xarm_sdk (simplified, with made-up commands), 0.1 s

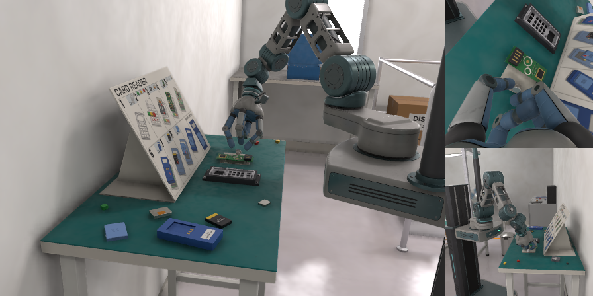R 503 -36 37, -12 56 -82, 98 19 -1, 29, tips 0 -24 158, -10 0 139, 0 24 158, 23 0 98. Base. Camera -94 1029 429, 50 -81 -32, -84 -54 3
arm.set_servo_cartesian([502.8, -36.4, 37.0, -179.4, -34.9, 100.7])
arm.set_gripper_position(156)
arm.move_thumb(0.0, -24.2, 157.7)
arm.move_index(-9.8, 0.0, 138.7)
arm.move_middle(0.0, 24.2, 157.7)
arm.move_ring(23.2, 0.0, 98.4)
base.move(0.0, 0.0, 0.0)

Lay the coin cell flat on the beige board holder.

arm.set_servo_cartesian([502.1, -32.6, 24.6, -179.7, -34.9, 101.3])
arm.move_thumb(0.0, -23.9, 157.7)
arm.move_index(-11.0, 0.0, 137.9)
arm.move_ring(23.5, 0.0, 99.0)
